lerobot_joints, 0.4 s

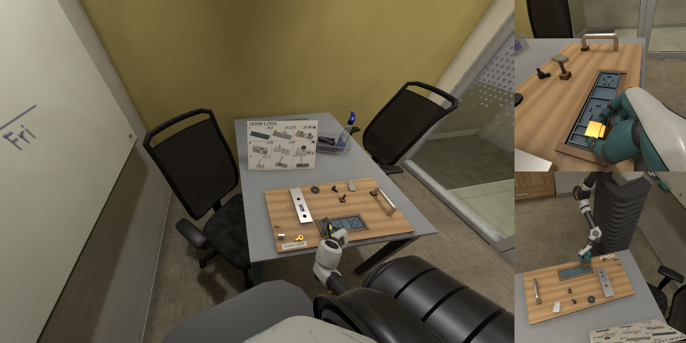R joints -26 21 87 -43 -52 157, 286 -481 42, 65 -17 -74, -26 -97 0, 10, tips 16 30 124, 17 65 126, 7 45 63, -11 43 56, -22 42 51. Torso joints 448. Base. Head -23 46. Camera 64 -36 803, 65 -27 -71, -38 -92 0
{"j1.pos": -26.4, "j2.pos": 20.8, "j3.pos": 87.3, "j4.pos": -43.4, "j5.pos": -51.8, "j6.pos": 157.1, "grip.pos": 10, "thumb_x.pos": 16.2, "thumb_y.pos": 30.2, "thumb_z.pos": 124.1, "index_x.pos": 16.7, "index_y.pos": 65.4, "index_z.pos": 125.6, "middle_x.pos": 6.7, "middle_y.pos": 44.6, "middle_z.pos": 62.8, "ring_x.pos": -10.6, "ring_y.pos": 42.9, "ring_z.pos": 56.2, "little_x.pos": -22.0, "little_y.pos": 41.6, "little_z.pos": 51.1, "t1.pos": 448.4, "forward.pos": 0.0, "left.pos": 0.0, "turn_left.pos": 0.0, "pan.pos": -22.6, "tilt.pos": 45.5}

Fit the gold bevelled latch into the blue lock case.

{"j1.pos": -26.0, "j2.pos": 20.5, "j3.pos": 86.1, "j4.pos": -44.0, "j5.pos": -51.2, "j6.pos": 157.6, "grip.pos": 0, "thumb_x.pos": 18.4, "thumb_y.pos": 49.3, "thumb_z.pos": 118.0, "index_x.pos": 18.7, "index_y.pos": 45.9, "index_z.pos": 119.2, "middle_x.pos": 6.7, "middle_y.pos": 44.6, "middle_z.pos": 62.7, "ring_x.pos": -10.8, "ring_y.pos": 43.2, "ring_z.pos": 56.1, "little_x.pos": -21.2, "little_y.pos": 40.7, "little_z.pos": 51.8, "t1.pos": 448.4, "forward.pos": 0.0, "left.pos": 0.0, "turn_left.pos": 0.0, "pan.pos": -22.6, "tilt.pos": 45.5}
